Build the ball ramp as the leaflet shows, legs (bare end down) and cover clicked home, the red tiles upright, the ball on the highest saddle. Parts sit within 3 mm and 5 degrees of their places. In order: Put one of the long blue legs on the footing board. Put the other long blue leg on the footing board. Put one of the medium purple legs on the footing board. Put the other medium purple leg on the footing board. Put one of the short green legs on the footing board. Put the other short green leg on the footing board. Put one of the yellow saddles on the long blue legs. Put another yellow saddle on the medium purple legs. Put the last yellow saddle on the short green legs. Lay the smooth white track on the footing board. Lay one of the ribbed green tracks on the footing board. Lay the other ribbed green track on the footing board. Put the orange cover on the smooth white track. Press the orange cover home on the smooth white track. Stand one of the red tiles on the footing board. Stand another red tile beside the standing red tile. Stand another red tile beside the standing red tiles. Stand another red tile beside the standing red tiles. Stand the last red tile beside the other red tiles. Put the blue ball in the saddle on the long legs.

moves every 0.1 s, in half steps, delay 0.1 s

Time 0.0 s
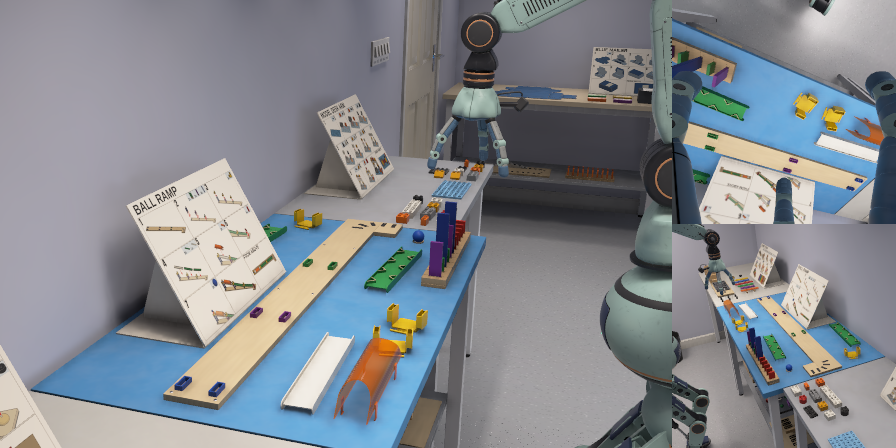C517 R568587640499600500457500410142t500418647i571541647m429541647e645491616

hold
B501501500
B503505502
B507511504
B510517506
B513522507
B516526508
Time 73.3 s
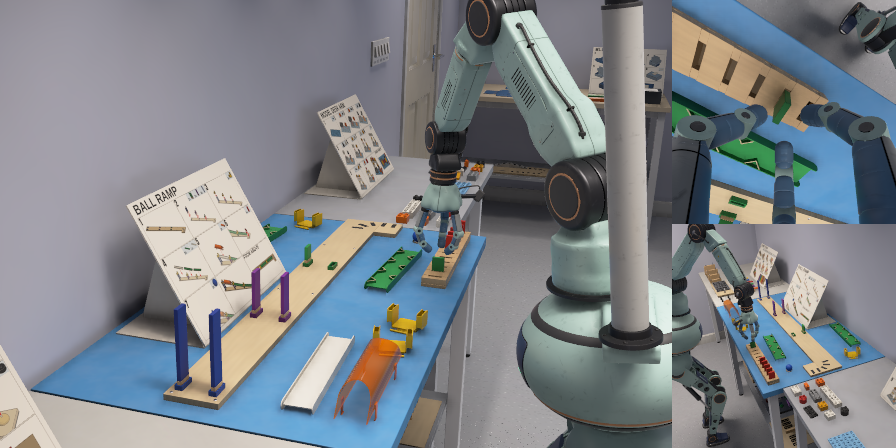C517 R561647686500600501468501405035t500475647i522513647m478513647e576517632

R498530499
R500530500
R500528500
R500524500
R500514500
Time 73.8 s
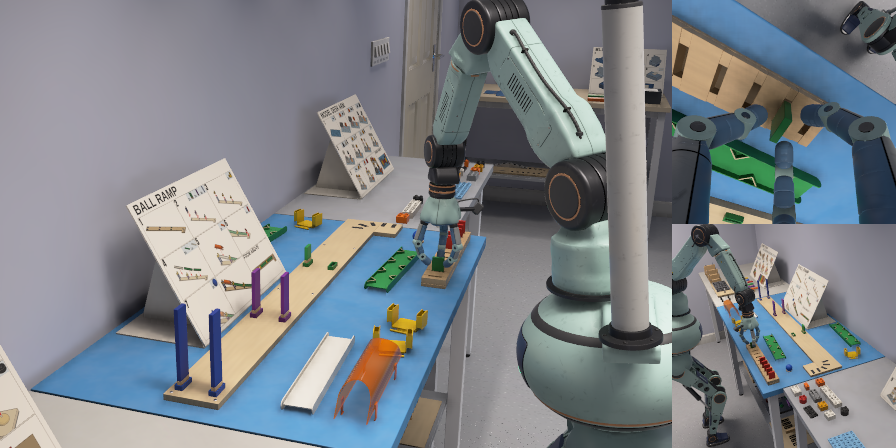C517 R561655686500600501468501405035t500475647i522513647m478513647e574521636

hold
hold
Rt500505500i496498500m505497500
hold
Rt500505500i496498500
Rt500505500i496497500m505497500
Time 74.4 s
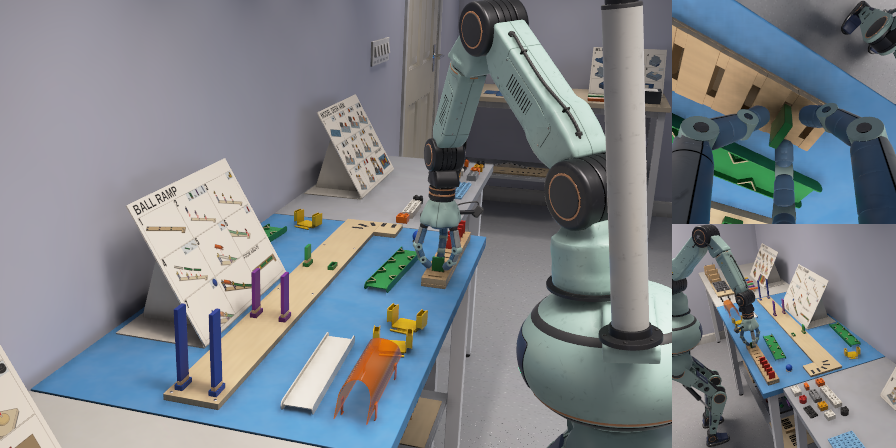C517 R561656686500600501468501405028t500478647i520511647m481511647e573522637

Rt500505500i496497500m505497500
Rt500505500i496497500m505497500
Rt500505500i495498500m505497500
Rt500505500i495498500m505497500
Rt500505500i495498500m505497500
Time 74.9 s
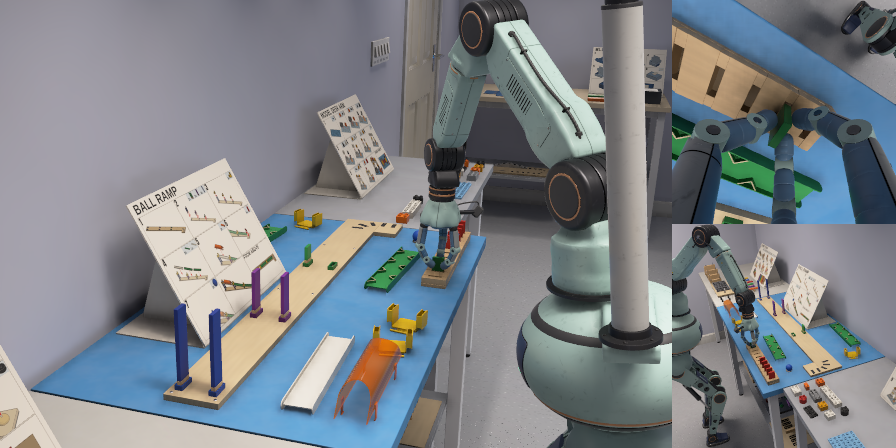C517 R561656686500600501468501405015t500485647i514508647m487507647e573522637

Rt500500499i495497499m501499499
Rt500499499i495496499
Ri495496499
Rt500501499i500499499m501498499
Rt500513494i488492492m514491492
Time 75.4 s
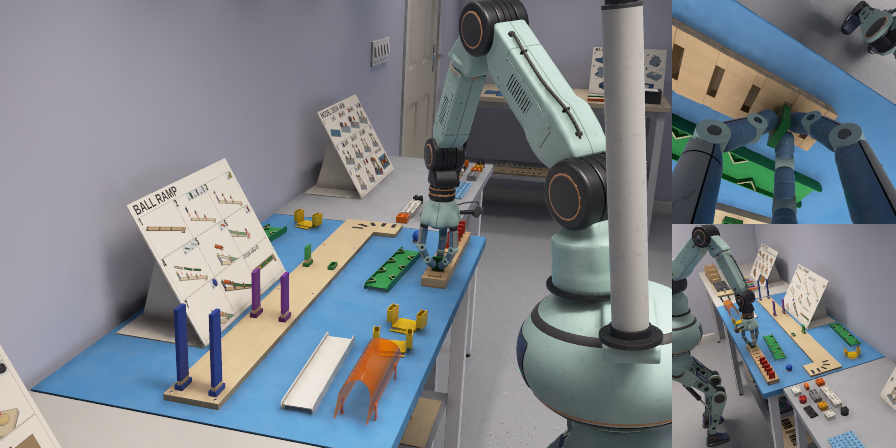C517 R561656686500600501468501405009t500485647i508506647m489507647e573522637

Rt500523487i477485481m526485481
Rt500529481i470481472m531481472
Rt500527482
hold
Rt500526483
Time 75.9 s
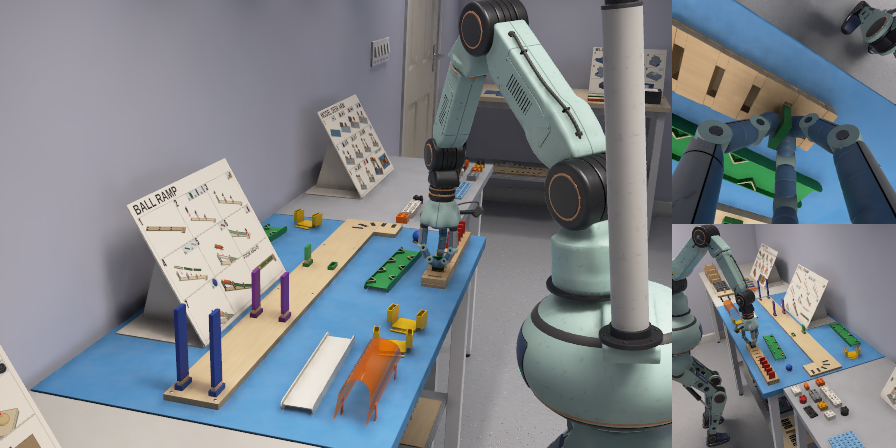C517 R561656686500600501468501405002t500488646i505505645m495505644e573522637

hold
hold
R497480501500502500500
R493462502500506500500
R479460505500516500500
R463468507500526500500
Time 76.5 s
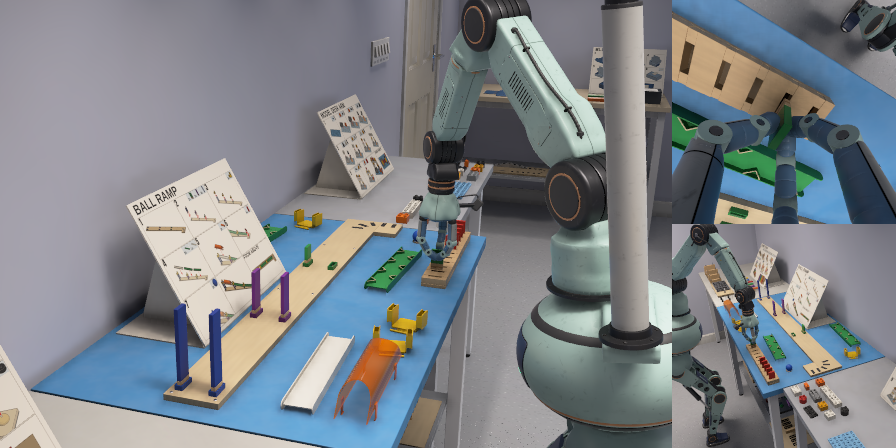C517 R560651686500600501465501406002t500488646i505505645m495505644e574520635

R453480510500534500500
R451490511500536500500
R451498511500536500500
R451502509500536500500
R450504508498536499500
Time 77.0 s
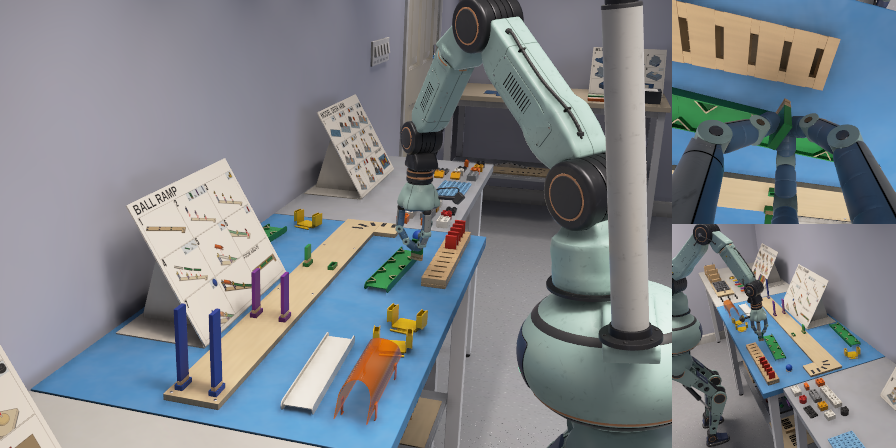C517 R547647689500600501437501422002t500488646i505505645m495505644e570521633

R449502510500536500500
R451504511500536500500
R451504509499536502500
R451504509499536502500
R449502510500536500500
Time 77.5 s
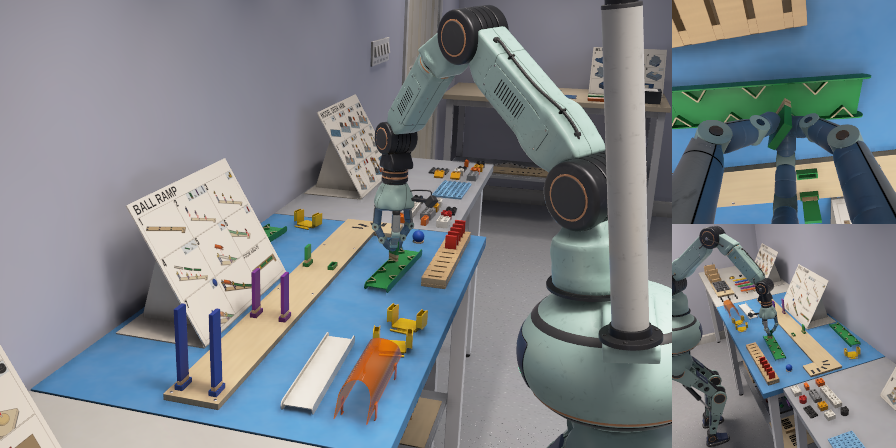C517 R533648691500600500415500448002t500488646i505505645m495505644e564526635

R449502510500536500500
R451502509500536500500
R451502511500536500500
R449504510500536500500
R449504510500536500500
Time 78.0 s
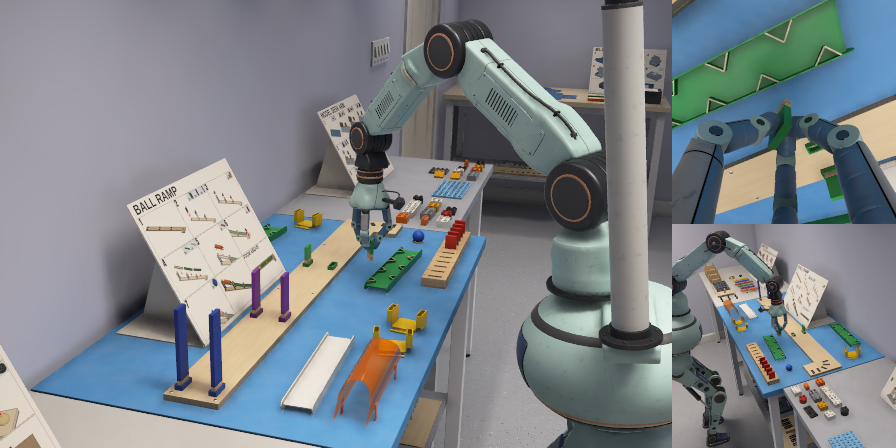C517 R520648694501600500402501479002t500488646i505505645m495505644e558533636

R451502511500536500500
R451504509500536500500
R451504509500536500500
R453502510500534500500
R458502509500530500500
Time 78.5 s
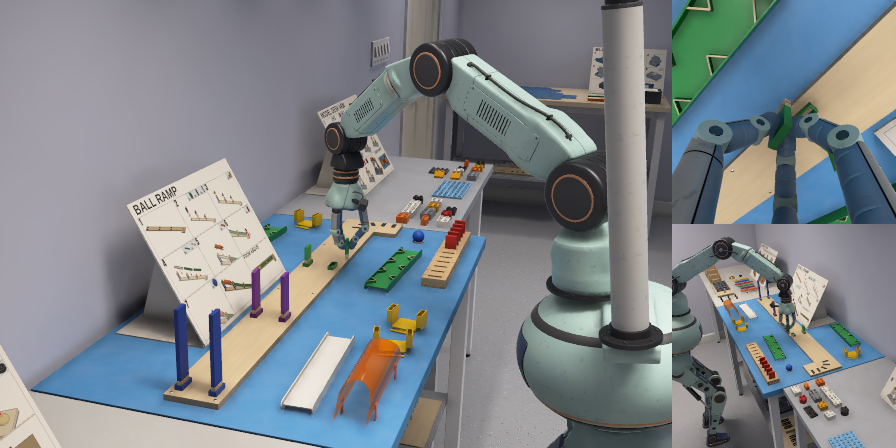C517 R506649696501600499401501514002t500488646i505505645m495505644e551541637

R467502507500524500500
R477502504500516500500
R487502501500508500500
R493500502502504501500
R497500501502502501500
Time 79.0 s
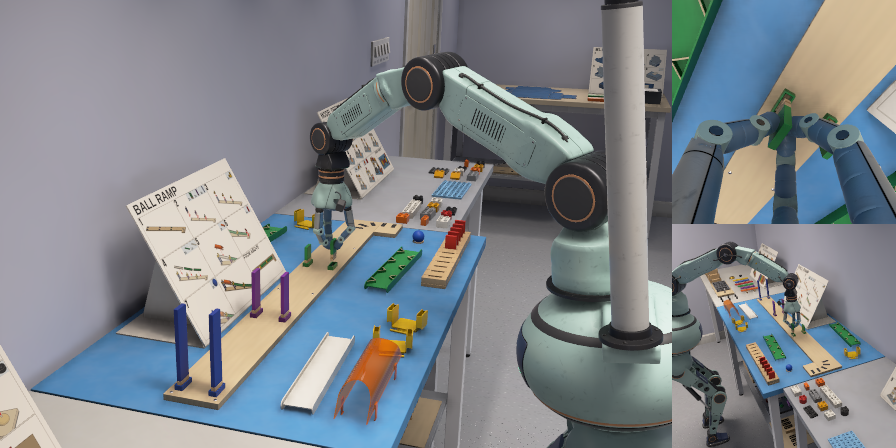C517 R499649697501600498405502530002t500488645i505505645m495505644e548548638

hold
hold
R500510500500502500500
R500520500502502501500
R500524500
R502520501
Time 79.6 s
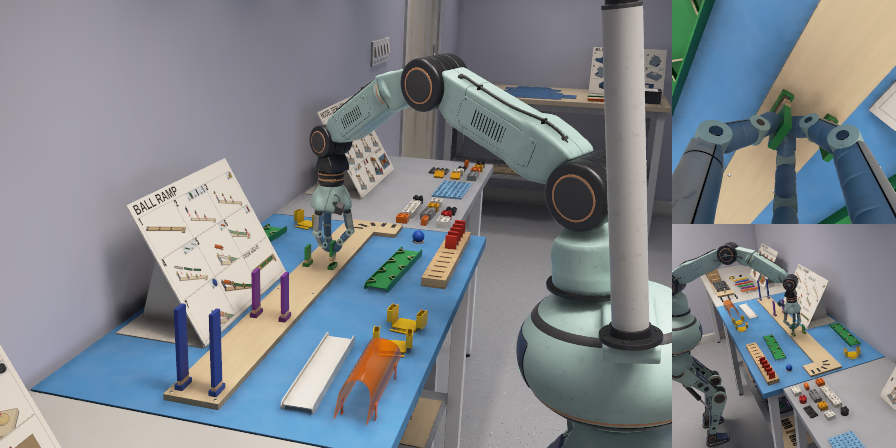C517 R499652697501600500405501531002t500488645i505505645m495505644e547549638

R502518501
R500516500
R500516500
R501522498
R500522500
